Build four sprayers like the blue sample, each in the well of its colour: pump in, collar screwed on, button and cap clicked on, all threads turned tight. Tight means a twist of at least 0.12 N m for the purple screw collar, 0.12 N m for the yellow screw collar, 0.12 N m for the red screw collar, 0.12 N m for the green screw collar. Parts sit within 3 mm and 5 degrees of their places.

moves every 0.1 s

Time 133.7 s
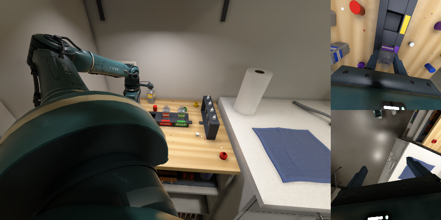C538 R597554249500600500450500587110e604511175 L464625398500600500492500400039e431535339 E560538

hold
hold
hold
L500494500
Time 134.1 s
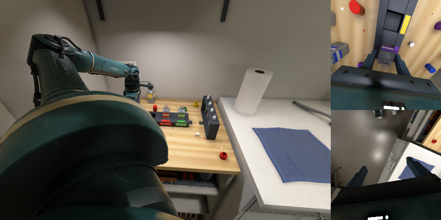C538 R597554249500600500450500587110e604511175 L464625397500600500492500400051e431535339 E560538

L500484500
L501471500
L502460499e492490491
L510457498500499500500e493495493
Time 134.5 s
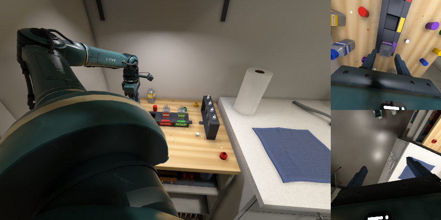C538 R597554249500600500450500587110e604511175 L464611397499600501492501400051e429531336 E560538

L524461496499498500500e499499499
L537470495499496500476
L546480494500495500500
L550486493500495500500
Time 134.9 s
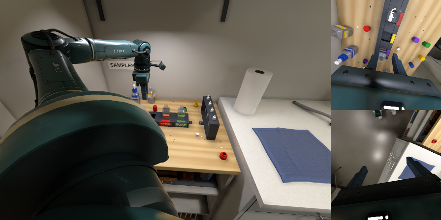C538 R597554249500600500450500587110e604511175 L481600395499600501498501400032e431533338 E560538

L551491492500495500500
L551495493500494500500
L552497493500494500500
L552498492500495499500
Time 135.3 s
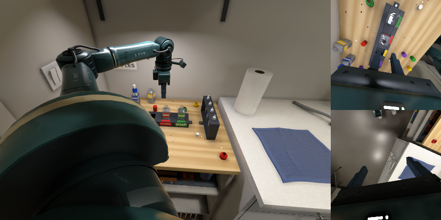C538 R597554249500600500450500587110e604511175 L503597392499600500506500400027e441544346 E560538

L552500492500495499500
L552502493500495500500
L552503493500495500500
L552504492500494500500
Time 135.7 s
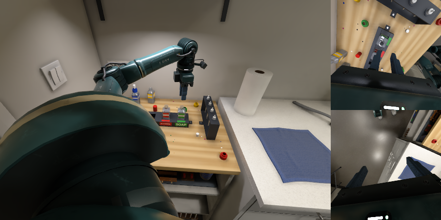C538 R597554249500600500450500587110e604511175 L525598389500600500514500401027e458559352 E560538

L552505492500494500500
L552506493500495500500
L551507493500495500500
L547508493500495500500
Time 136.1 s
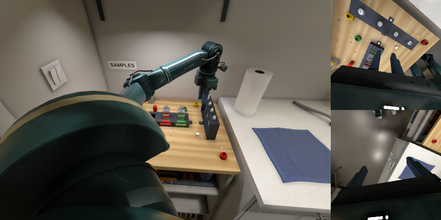C538 R597554249500600500450500587110e604511175 L547600385500600500522500402027e480565354 E560538

L541509494501496500500
L531508496501497500500
L520508497
L510505499500499499500
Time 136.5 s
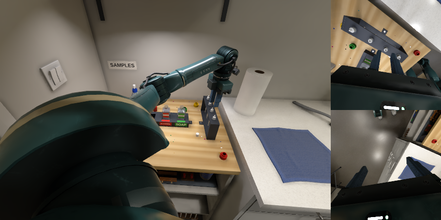C538 R597554249500600500450500587110e604511175 L559604384499600500526500403027e493566352 E560538

L503503500
hold
hold
hold
hold
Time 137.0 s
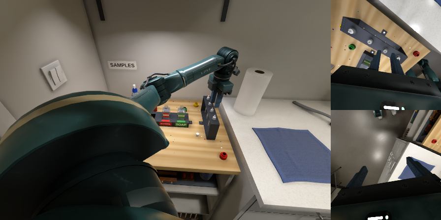C538 R597554249500600500450500587110e604511175 L559604384500600500526500403027e494567352 E560538

L498507500
L497515501
L497519501
L499517500
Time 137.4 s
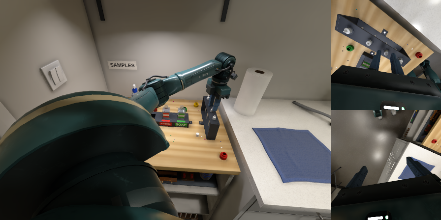C538 R597554249500600500450500587110e604511175 L558610384500600500526500403027e492569351 E560538

L500513500
L501508500
L500504500
L500502500
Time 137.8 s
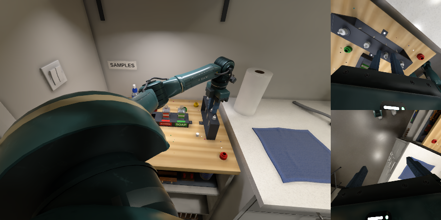C538 R597554249500600500450500587110e604511175 L558613384500600500526500403027e492570351 E560538

hold
L500500500500500500482
hold
hold
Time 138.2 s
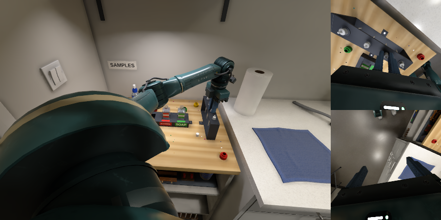C538 R597554249500600500450500587110e604511175 L558613384500600500526500403012e492570351 E560538

hold
hold
hold
L500489500
L500478500
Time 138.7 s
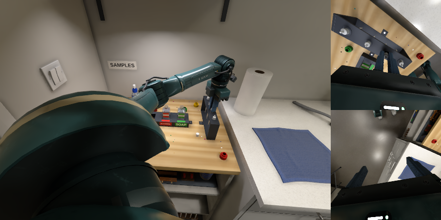C538 R597554249500600500450500587110e604511175 L558610384500600500526500403012e492570351 E560538

L500466500
L500459499e503479505
L500454500e502470506
L498453501500498500500e500465506
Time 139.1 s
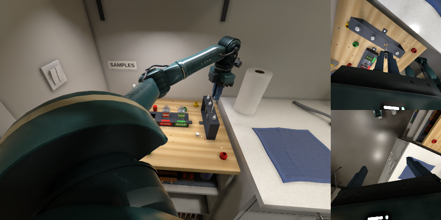C538 R597554249500600500450500587110e604511175 L558593384500600500526500404012e493561353 E560538

L486458504500492500500e488468506
L472467506500484500500e473474506
L460479509500478500500e463483505
L455489511500474500500e461492503
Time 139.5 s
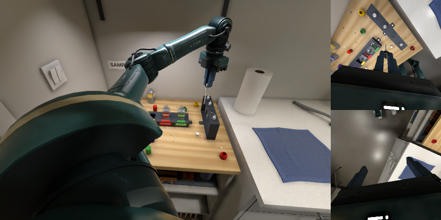C538 R597554249500600500450500587110e604511175 L546580387500600501550501413012e483549356 E560538

L453498512500473500500e458498500
L454504511499474500500
L460510510499477500500
L468513508500482500500
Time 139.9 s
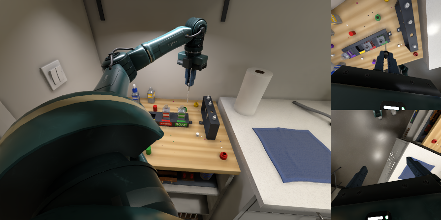C538 R597554249500600500450500587110e604511175 L527582392500600500578500437012e467549355 E560538

L481513505500489500500
L491511502500494500500
L497507501
hold
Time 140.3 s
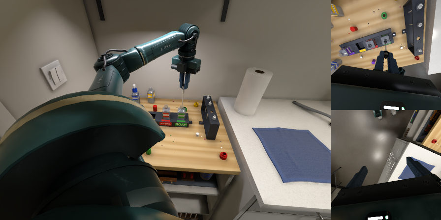C538 R597554249500600500450500587110e604511175 L523586392500600500582500443012e461550354 E560538

hold
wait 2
L501500502
L500501504
L500502504
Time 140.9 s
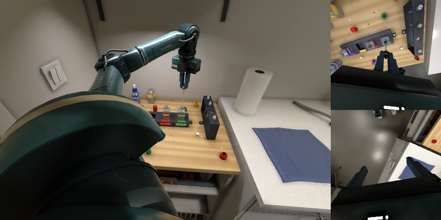C538 R597554249500600500450500587110e604511175 L523586393500600500582500443012e462550354 E560538

L500505503
L500513501
L500522500
L500531500
